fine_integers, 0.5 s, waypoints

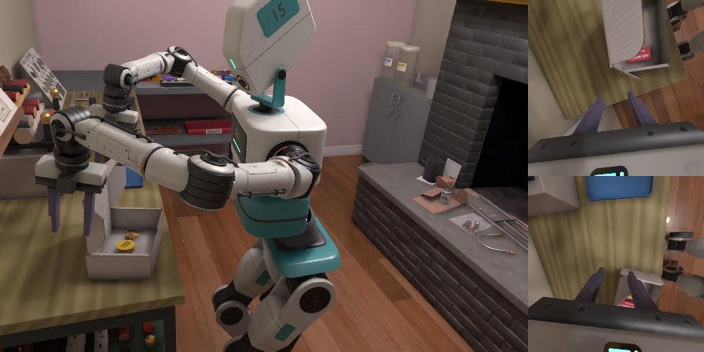R 506 -130 1013, 17 8 -98, -98 15 -15, 56. L 561 216 1013, 14 -12 -98, -98 16 -15, 56. Base. Camera 378 1107 1559, -25 -87 -43, -97 24 7
50637,-12984,101329,-19351,22463,-752,5569,56146,21592,101309,-20013,23741,-2850,5586,0,0,0

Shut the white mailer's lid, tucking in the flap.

50442,-12469,101297,-19385,22390,-774,5569,56010,21050,101298,-19861,23884,-2907,5586,4,-18,-5
